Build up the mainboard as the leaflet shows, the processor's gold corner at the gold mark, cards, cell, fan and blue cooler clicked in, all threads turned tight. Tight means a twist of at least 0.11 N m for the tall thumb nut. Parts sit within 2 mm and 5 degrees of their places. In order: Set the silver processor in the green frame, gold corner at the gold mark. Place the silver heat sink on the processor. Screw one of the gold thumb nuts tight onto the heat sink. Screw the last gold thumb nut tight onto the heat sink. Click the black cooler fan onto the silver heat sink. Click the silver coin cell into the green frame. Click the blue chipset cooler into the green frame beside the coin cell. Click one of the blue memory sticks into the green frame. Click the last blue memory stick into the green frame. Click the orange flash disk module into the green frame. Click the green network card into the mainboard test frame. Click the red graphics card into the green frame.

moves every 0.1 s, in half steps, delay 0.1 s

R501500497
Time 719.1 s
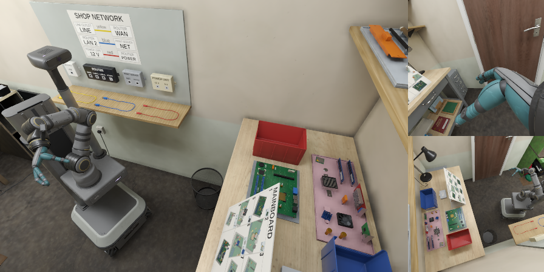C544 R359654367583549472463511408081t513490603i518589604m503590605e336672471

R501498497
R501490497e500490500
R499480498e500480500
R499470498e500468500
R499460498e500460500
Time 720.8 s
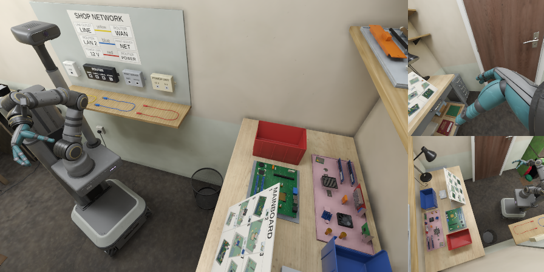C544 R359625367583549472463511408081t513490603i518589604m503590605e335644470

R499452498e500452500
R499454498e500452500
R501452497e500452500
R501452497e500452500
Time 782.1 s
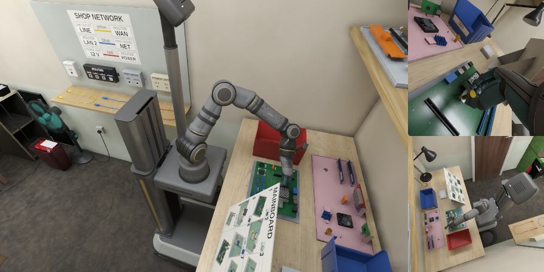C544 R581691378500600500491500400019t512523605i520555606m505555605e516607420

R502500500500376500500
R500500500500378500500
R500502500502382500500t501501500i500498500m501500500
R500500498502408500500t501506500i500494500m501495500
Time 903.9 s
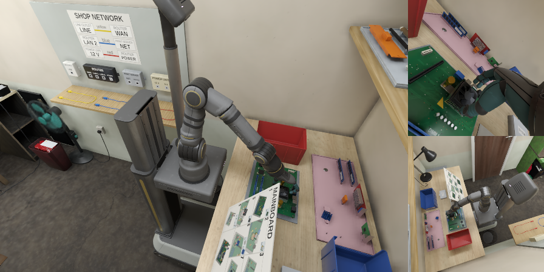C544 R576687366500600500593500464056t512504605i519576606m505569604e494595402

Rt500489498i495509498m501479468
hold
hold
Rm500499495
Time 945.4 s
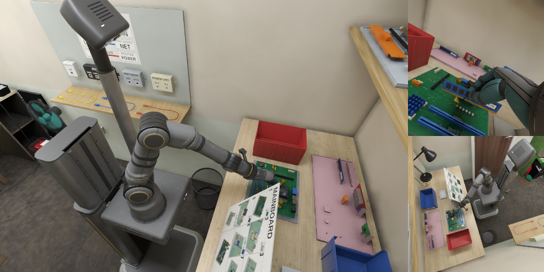C544 R561685373536591521588475459000t512535604i519545605m505545605e462599359

R481526507t508538473i495478487m498478484
R492522502499502502500
R498516500
R500510500
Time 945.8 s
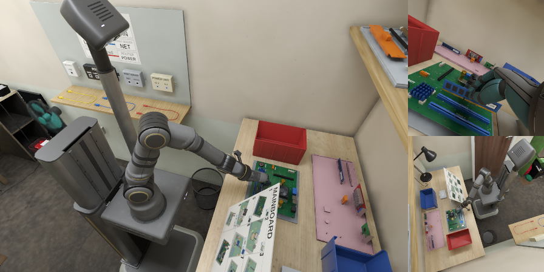C544 R558689374535591521588476459000t512535604i520544605m505545605e463599359

R501506498
R501504498
hold
R500502498
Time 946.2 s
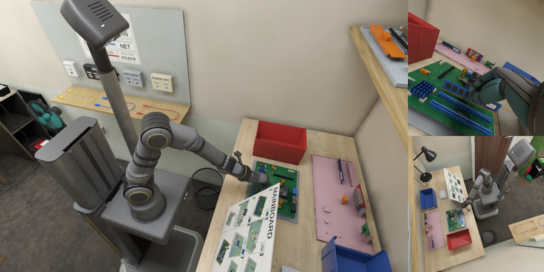C544 R558691374535592520588476459000t512535604i520544605m505545605e464599360

hold
hold
hold
R499506494507498496500
R494514493511496495500
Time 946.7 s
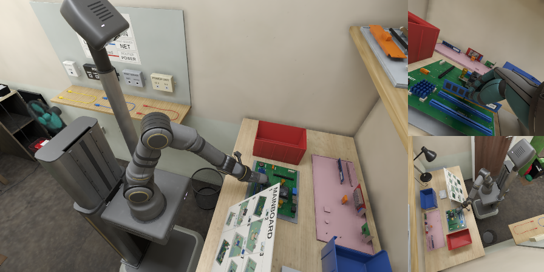C544 R558691374535592520588476459000t512535604i520544605m505545605e464599360

R494516493511496495500
R497514497506498499500
R500510498
R500510498
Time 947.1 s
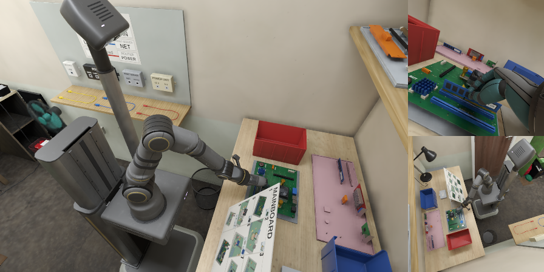C544 R557693374537589526588476459000t512535604i520544605m505545605e466600358

R500508498
R500510498
hold
hold
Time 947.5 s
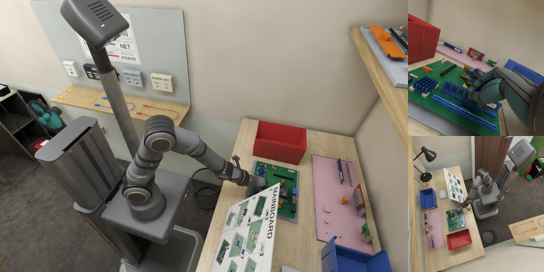C544 R557695374537589526588476459000t512535604i520545605m505545604e467601357

R497512497
R497516497
R495522497
R498526499t506538474
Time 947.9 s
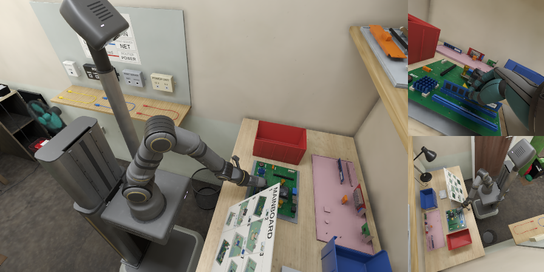C544 R557695374537589526588475459000t513536604i520545605m505545604e467601357

R498530499t507540471i495480489m498480487
R498532499
R498536499
R500534500
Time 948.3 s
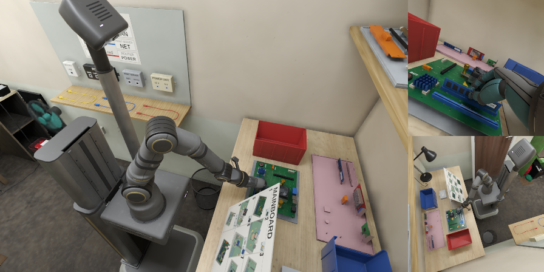C544 R557697374538589526588475459000t513537603i520546605m506546605e469601357

R500536500
Rt507538471i495477487
hold
hold
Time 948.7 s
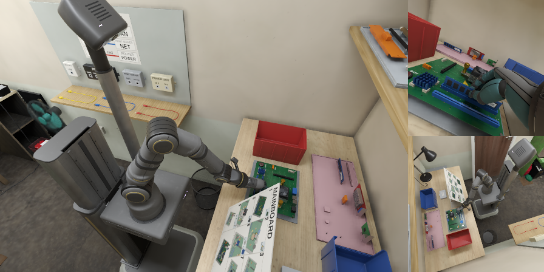C544 R556697374539588526587474459000t514538603i520548606m506547605e469602357

R502532501t505536473
hold
hold
R502522501501500504500
R502514500
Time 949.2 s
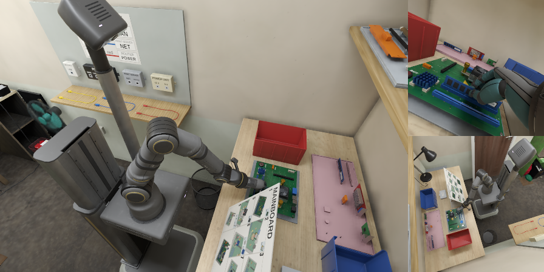C544 R556697374539588526587474459000t515539602i521549606m506548605e469602357

R502506500500500502500
R500500500
R500498500500500500500
R500494500
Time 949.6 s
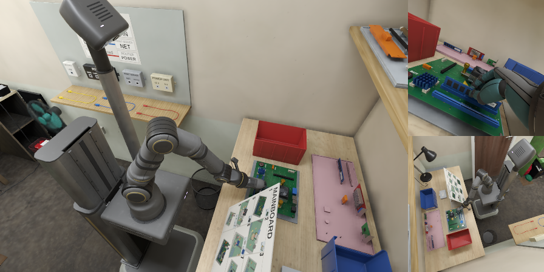C544 R556697374539588527588474459000t514539603i520548606m506548605e468601357

hold
hold
hold
R498498500
Rt505530481i496482491m498482490
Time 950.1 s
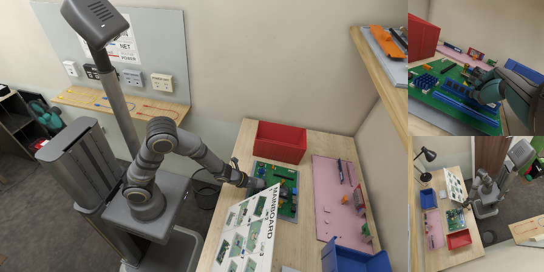C544 R556696374538588527588474459000t513538603i520548606m506548606e468601357

Rt501511495i499493498m499494497
R498498500t500499500i500501500m500501500
Rt500499500
R498500500t500499500i500502500m500501500
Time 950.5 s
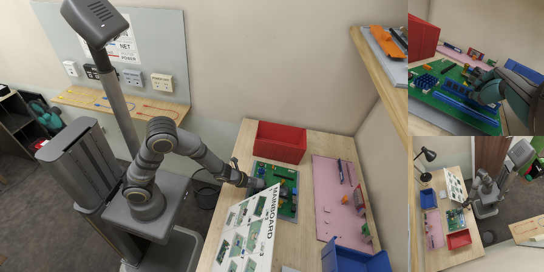C544 R556696374539588527588474459001t513536603i521550606m506549606e468601357

Rt500499499i500502499m500502499
Rt500494499i500504499m500504499
Rt500493500i499503499
R500498498t500494502i499501500m500501500
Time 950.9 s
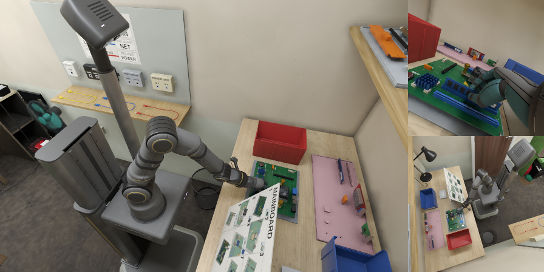C544 R556696374539588527588474459008t513533603i520553605m506553605e468601357

R500486498i500498500m500499500
R501470498t500499501i500500501
R507450496498500500500t500498500i500499500
R515434494496500501500
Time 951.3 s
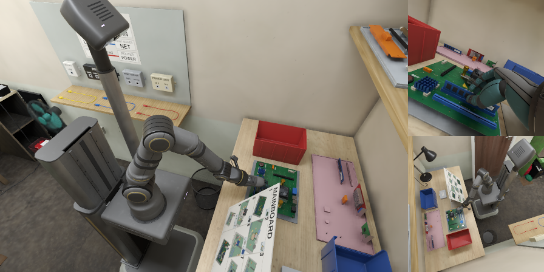C544 R556693374539588527588474459012t513528604i520553606m506552605e466600357

R522422490496500501500
R528418489496500501500
R528420489496500501500
R527428491496500501500
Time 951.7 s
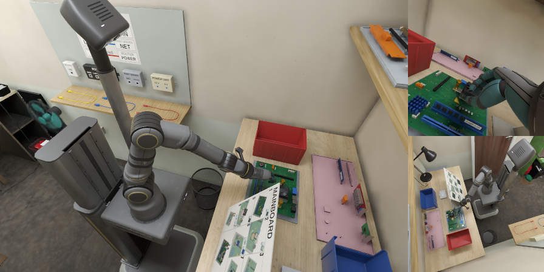C544 R560679372538589524588474460013t512526604i520552605m506552605e459597358

R521440493496500501500
R517452494496498501500
R509470496
R505486497498500500500
